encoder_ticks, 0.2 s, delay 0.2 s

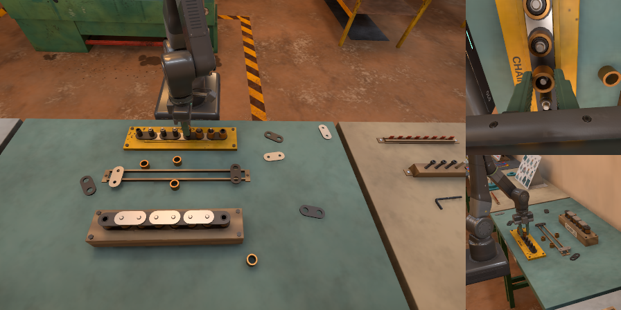R joints -21 15 128 0 37 -70, 307 24 58, 0 0 -100, 100 1 0, 26. Torso joints 441. Base. Camera 837 140 626, -60 5 -80, 2 100 5
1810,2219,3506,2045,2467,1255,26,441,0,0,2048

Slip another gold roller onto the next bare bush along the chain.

1810,2256,3519,2045,2418,1256,0,441,0,0,2048
